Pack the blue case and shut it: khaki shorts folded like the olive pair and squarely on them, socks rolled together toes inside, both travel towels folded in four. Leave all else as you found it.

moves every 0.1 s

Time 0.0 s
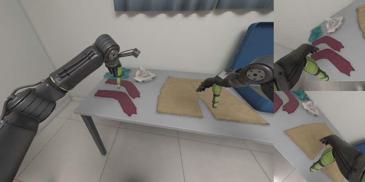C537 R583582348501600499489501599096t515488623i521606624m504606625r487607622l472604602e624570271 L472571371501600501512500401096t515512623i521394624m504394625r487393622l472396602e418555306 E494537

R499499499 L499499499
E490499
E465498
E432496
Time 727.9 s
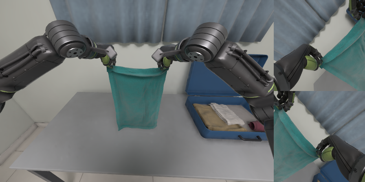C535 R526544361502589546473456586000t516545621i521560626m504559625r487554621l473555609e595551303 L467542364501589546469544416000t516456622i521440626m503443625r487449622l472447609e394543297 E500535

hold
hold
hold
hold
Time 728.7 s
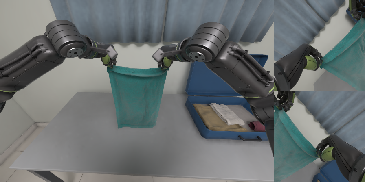C535 R526544361502589546473456586000t516545621i521560626m504559625r487554621l473555609e596551303 L467542364501589546469544416000t516456622i521440626m503443625r487449622l472447609e394543297 E500535

hold
hold
L500499499
hold
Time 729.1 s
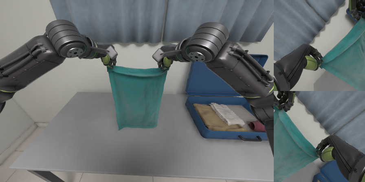C535 R526544361502589546473456586000t516545621i521560626m504559625r487554621l473555609e595551303 L467542364501589546469544416000t516456622i521440626m503443625r487449622l472447609e394543298 E500535

hold
hold
hold
hold
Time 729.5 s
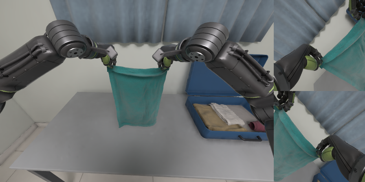C535 R526544361502589546473456586000t516545621i521560626m504559625r487554621l473555609e595551303 L467542364501589546469544416000t516456622i521440626m503443625r487449622l472447609e394543298 E500535

hold
hold
hold
hold
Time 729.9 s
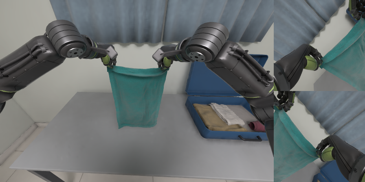C535 R526544361502589546473456586000t516545621i521560626m504559625r487554621l473555609e595551303 L467542364501589546469544416000t516456622i521440626m503443625r487449622l472447609e394543298 E500535

hold
hold
hold
hold
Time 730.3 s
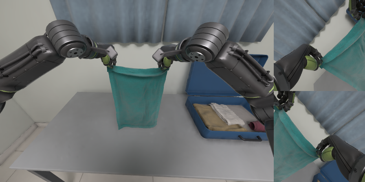C535 R526544361502589546473456586000t516545621i521560626m504559625r487554621l473555609e595551303 L467542364501589546469544416000t516456622i521440626m503443625r487449622l472447609e394543298 E500535

hold
hold
hold
hold
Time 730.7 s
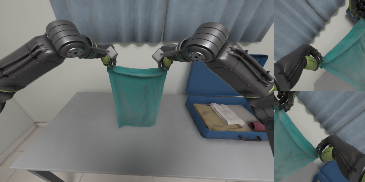C535 R526544361502589546473456586000t516545621i521560626m504559625r487554621l473555609e595551303 L467542364501589546469544416000t516456622i521440626m503443625r487449622l472447609e394543298 E500535

hold
hold
hold
hold
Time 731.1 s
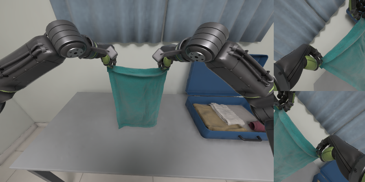C535 R526544361502589546473456586000t516545621i521560626m504559625r487554621l473555609e595551303 L467542364501589546469544416000t516456622i521440626m503443625r487449622l472447609e394543298 E500535

hold
hold
hold
hold
R501499491498499500500 L500499491498500500500
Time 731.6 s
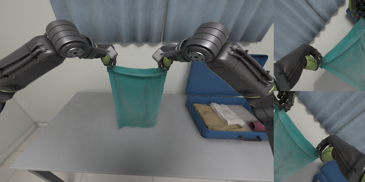C535 R526544361502589546473456586000t516545621i521560626m504559625r487554621l473555609e595551303 L467542364501589546469544416000t516456622i521440626m503443625r487449622l472447609e394543298 E500535

R502500483496499500500 L500499482496499500500
R502501474493499500500 L501499473494498500500
R502502467491498500500 L502501467492498500500
R503503465490497500500 L501502464491498500500
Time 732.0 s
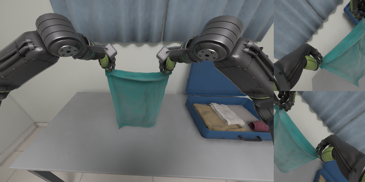C535 R526545351501593537472464589000t517545621i521560626m504559625r487554621l473555609e597550302 L468542353501592538471537412000t516456622i521440626m503443625r487449622l472447609e394541297 E500535

R503505466490497500500 L501503464491498500500
R501506466491498500500e505493495 L501504465491498501500
R501506465491498499500m500492497e510485490 L501505465491499501500
R501506464492499499500e513480486 L501505465492499500500
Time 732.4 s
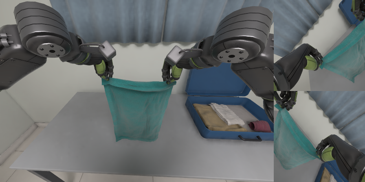C535 R527548336500597525468476592000t517545621i521560626m504559625r487554621l473555609e600547299 L468545338499596526473525407000t516456622i521440626m503443625r487449622l472447609e393538296 E500535

R501506465493500500500e511484487 L500505465493499500500e497493496
R500508471494500500500t502519491e508489490 L500506466493500500500e497494496
R500510480494500500500m501493497e507492491 L500509470494500500500e495493494
R500512500497500500500e505501496 L500512489496500500500e494496493
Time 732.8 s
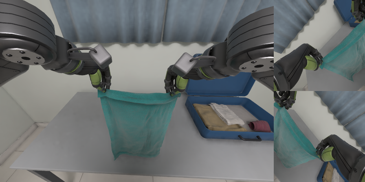C535 R527552324500599516468485594000t517545622i521560626m503558625r487554621l473555609e604541294 L468549324499599517474516405000t516456622i521440626m503443625r487449622l472447609e392536294 E500535

R499513520501500500500e502510501 L500513509e495503497
R499511532502500500500 L500512525501500500500e498509502
R499507534502500500500 L499510532502500500500
R499506533503500500500 L499508534503500500500
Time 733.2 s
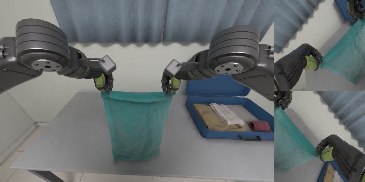C535 R527557336500599517468484593000t517545622i521560626m504558625r487554621l473555609e604545295 L468554333500599517474516405000t516456622i521440626m503443625r487449622l472447609e391538294 E500535

R500506532503500500500 L500507533503500500500
R500508532503500501500e494515507 L500507532503500500500
R500510531 L500509532e505515508
R499514530502500500500 L499514532502500500500
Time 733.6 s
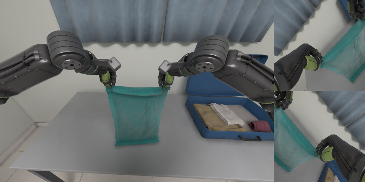C535 R527561350499598520468481593000t517545622i521560626m504558625r487554621l473555609e602550298 L468558348500598520474519405000t516456622i521440626m503443625r487449622l472447609e393543297 E500535

R499517529502500500500 L499517531
R499520526 L499520527502500500500
R500522524502500500500 L500522525502500500500
R500523523 L500524523502500500500
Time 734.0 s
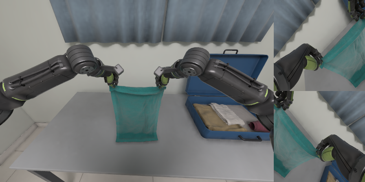C535 R527570362500598522468479592000t517545622i521560626m504558625r487554621l473555609e600556300 L468567360499598522474521406000t516456622i521440626m503443625r487449622l472447609e394550299 E500535

R500525522 L500526523502500500500
R500526522501500501500 L500527522
R499525522502500501500 L500526522502500500500
R499525523 L499526523
